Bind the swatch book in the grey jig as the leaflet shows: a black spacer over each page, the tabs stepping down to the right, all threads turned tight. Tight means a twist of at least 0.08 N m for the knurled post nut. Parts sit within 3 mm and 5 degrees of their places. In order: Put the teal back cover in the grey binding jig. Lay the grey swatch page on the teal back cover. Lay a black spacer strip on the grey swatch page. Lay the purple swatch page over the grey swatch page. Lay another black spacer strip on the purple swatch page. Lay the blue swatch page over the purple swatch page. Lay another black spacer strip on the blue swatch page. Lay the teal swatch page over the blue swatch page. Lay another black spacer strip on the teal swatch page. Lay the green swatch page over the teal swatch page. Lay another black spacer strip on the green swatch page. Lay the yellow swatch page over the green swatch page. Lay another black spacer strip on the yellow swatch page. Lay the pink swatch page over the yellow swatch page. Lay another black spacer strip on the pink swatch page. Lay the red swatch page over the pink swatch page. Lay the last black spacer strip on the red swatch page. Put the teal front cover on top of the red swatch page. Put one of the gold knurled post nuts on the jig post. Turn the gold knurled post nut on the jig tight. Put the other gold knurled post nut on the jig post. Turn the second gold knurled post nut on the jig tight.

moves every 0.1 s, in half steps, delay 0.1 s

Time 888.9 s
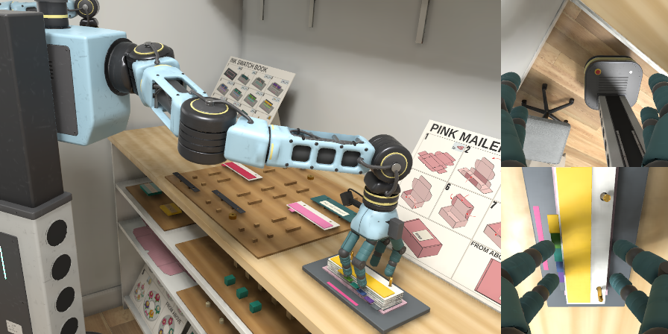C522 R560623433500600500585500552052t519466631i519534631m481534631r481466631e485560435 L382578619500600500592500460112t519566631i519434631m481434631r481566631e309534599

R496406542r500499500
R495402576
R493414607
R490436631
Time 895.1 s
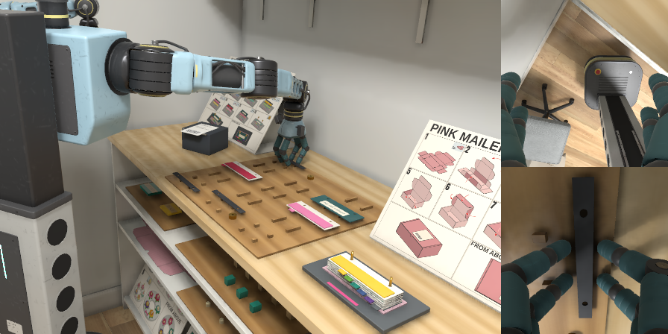C522 R539632600500600500585500552021t519482631i519519631m481519631r481481631e509556533 L382578620500600500592500460112t519566631i519434631m481434631r481566631e309534599

R499500496t500501500i500500501m500499500r500501500
Rt500504499i500496499m500495499r500505499
Ri500495499
hold
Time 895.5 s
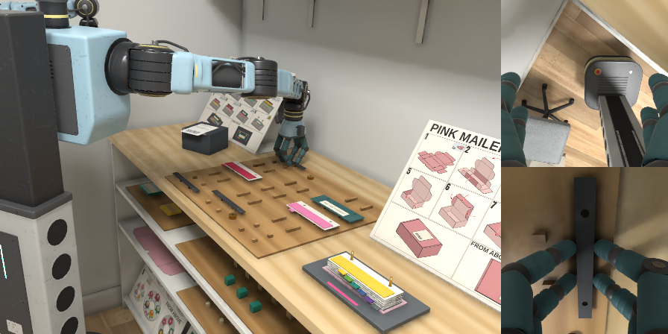C522 R539632600500600500585500552014t519486631i519516631m481516631r481485631e509556533 L382578620500600500592500460112t519566631i519434631m481434631r481566631e309534599

Rm500496499
R499490496r500503499e499490504
R499472496
R500444492m500497499
R501412481
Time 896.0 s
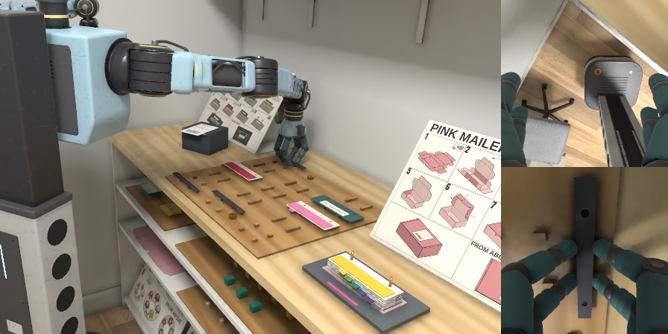C522 R539631600500600500585500552013t519486631i519515631m481515631r481486631e509555532 L382578620500600500592500460112t519566631i519434631m481434631r481566631e309534599

R505390464
R511382439
R517390413500500500500
R523406391
